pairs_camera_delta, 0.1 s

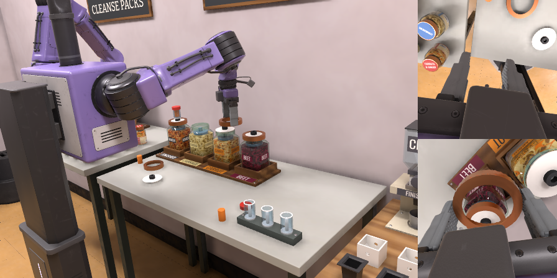R 82 -74 1425, 9 95 30, -23 -27 94, 88. L -377 -128 1596, 9 95 30, 71 15 -69, 46. Base. Camera 593, -9 -95 -30

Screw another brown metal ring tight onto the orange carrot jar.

R: position x=-12 y=-22 z=+37 rotation rx=-2.1 ry=-27.1 rz=-8.5 grip=-8 | L: position x=+0 y=+0 z=+0 | base forward=+0 left=+0 turn_left=+0.0
